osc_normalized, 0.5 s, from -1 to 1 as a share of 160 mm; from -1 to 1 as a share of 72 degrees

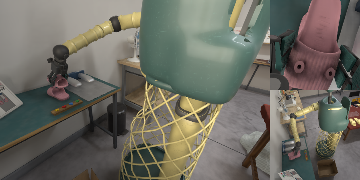R 711 255 912, 46 2 -89, 3 -100 0, 77. Base. Camera -172 645 1289, 47 -75 -46, -83 -56 7

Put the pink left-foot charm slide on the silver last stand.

[-0.356, -0.729, 0.020, 0.000, 0.002, -0.017, -0.34, 0.000, 0.000, 0.000]
